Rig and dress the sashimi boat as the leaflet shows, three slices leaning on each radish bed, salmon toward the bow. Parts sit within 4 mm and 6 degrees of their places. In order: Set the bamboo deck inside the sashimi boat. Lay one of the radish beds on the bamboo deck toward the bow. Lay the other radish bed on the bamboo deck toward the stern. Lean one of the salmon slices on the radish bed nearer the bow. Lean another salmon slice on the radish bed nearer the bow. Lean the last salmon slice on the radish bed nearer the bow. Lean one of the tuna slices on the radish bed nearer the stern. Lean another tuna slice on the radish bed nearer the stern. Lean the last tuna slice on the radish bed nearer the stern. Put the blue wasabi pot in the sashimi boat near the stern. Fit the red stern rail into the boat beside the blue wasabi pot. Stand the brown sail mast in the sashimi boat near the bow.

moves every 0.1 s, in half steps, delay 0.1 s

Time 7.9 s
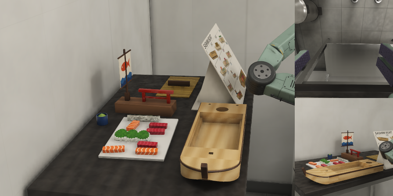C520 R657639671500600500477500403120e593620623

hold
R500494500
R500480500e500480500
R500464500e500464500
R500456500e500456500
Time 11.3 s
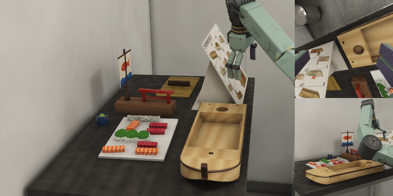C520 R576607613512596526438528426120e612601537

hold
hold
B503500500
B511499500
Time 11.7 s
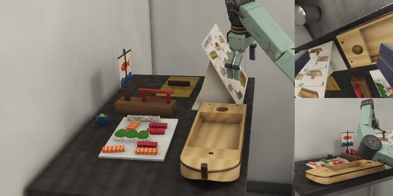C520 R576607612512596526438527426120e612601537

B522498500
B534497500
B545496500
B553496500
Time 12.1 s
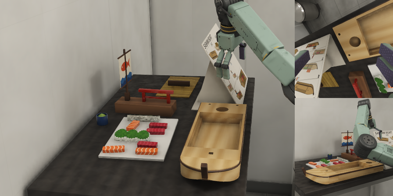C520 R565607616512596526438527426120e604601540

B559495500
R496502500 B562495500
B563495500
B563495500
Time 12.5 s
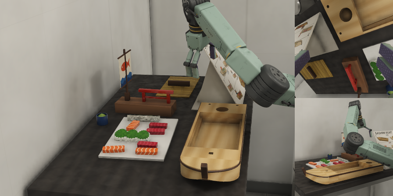C520 R540607624512596526438527426120e580601548

B559495500
B555495500
B548496500
B538497500
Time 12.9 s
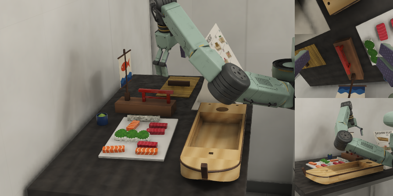C520 R515608632512596525438527426120e554601556

B527498500
B516499500
hold
hold
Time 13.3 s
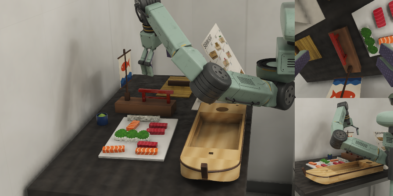C520 R505608635512596525438527426120e542601560

hold
hold
hold
hold
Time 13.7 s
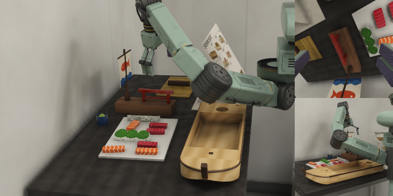C520 R506607635512596525438527426120e542601560

hold
R500494506500494500500
R503490516498484500460
R506494534496466500460
R508500552494448498460
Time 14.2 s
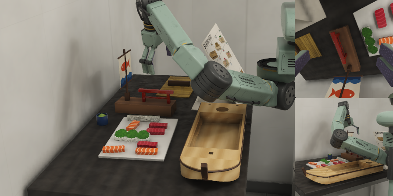C520 R506606637511596526443527423120e542600560

R509508566494432496460
R511516575494422496460
R514520579494416496460e493466537
R514522581494416494460e469488548
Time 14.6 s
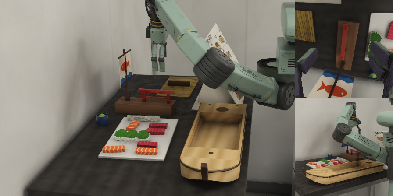C520 R508608650500597523486523404093e545589564

R512526583495414492460e454502559
R512526581497414492462e455504565
R514528585499410492500e457502573
R514530585499410492500e460504579
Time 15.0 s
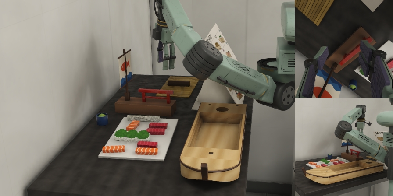C520 R511613668493598516548518414056e537588577

R514530585501410492500e460510583
R514530587503408492500e468506583
R514532585505410492500e474506582
R516532583505412492500e482504578
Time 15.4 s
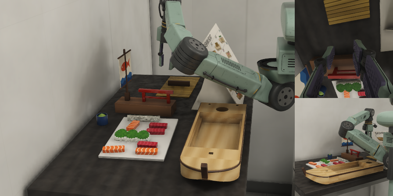C520 R514620687490599510593513464036e528589596

R514532581508412493500e482512578
R514532583508412495500e488512577
R514534581510416495500e488520577
R514536581510416497500e493514573
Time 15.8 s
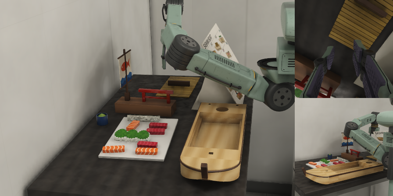C520 R518627705490599507595508530036e525591614

R511538575510418499500e503502568
R511538571510424501500e499518568
R511538565508432501500e499526564
R508538554506442502500e504516554
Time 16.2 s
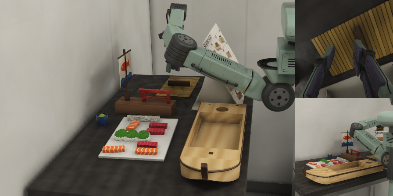C520 R521635722486599506561503579036e524594630

R507538540506456502500
R506534528504470502500
R501528516504484502500
R500522506
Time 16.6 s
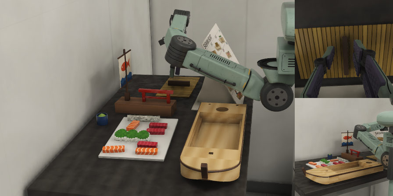C520 R522644732484599504530501595036e525597640

hold
R500504498500500500500
hold
hold
R498512498
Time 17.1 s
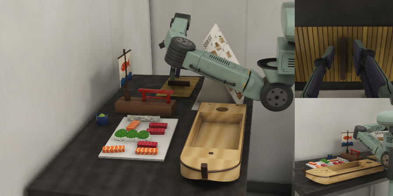C520 R522647733483598505528500596036e524598640

R496526496500498500500
R498530496
R500524498
R500516500
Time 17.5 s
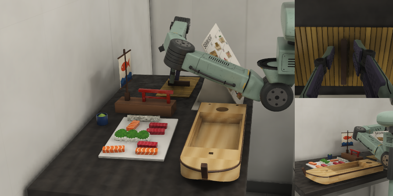C520 R522651732483598505527500596036e524600639

R500510502500500498464
hold
hold
hold
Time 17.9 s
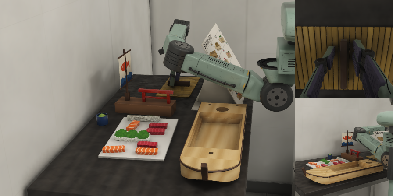C520 R522654732484599505527500596032e523601639

hold
hold
hold
hold
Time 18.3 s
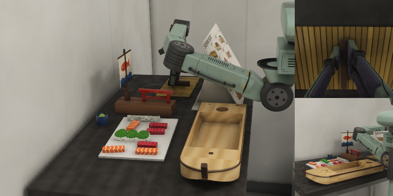C520 R522654732484599505527500596012e523601639

hold
hold
R500498500
R500486498
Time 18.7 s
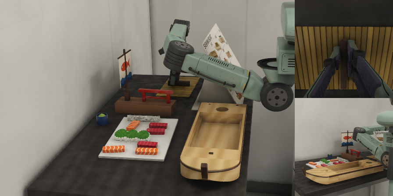C520 R522654732484599505527500596011e523601639

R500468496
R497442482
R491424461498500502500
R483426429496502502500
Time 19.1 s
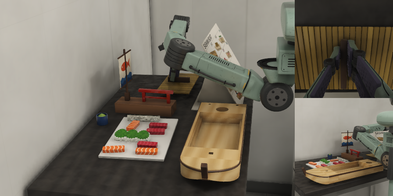C520 R522647730484599505527500596011e524598638

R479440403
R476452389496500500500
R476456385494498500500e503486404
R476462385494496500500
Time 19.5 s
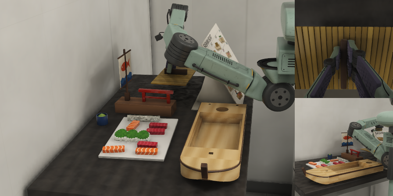C520 R517633711482598503528502596011e525591620

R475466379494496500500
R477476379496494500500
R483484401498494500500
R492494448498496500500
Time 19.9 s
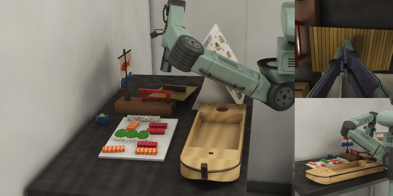C520 R512625686481598500525504597000e528589598

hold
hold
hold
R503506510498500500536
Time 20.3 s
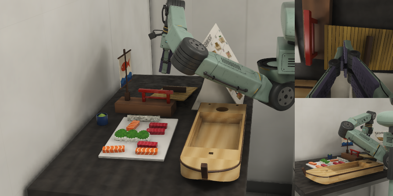C520 R511625679481598499523505597000e529589593

R506512524496502500500
R509524541494504500500
R512534553492506503500
R512542557492506503500
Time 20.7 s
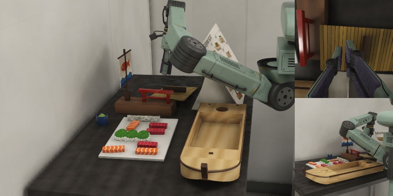C520 R512627684481598497525508597010e528589598

R512544555492504501500
R509544541494504500500
R506544530
R503532514500502500500
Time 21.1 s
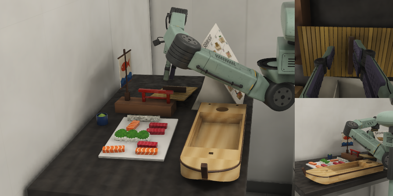C520 R515637696479597491528514595036e525590611

R500520504
R500510500
hold
hold
